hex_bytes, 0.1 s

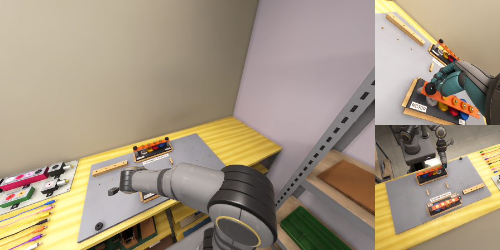R -204 528 332, -2 100 4, -20 -4 98, 0, tips 8 43 99, 19 45 104, 6 49 105. Base. Camera 625, 0 55 83, 100 0 0

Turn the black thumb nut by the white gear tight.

800800800800800800FFF8008008008008008007FC7F2803800800800
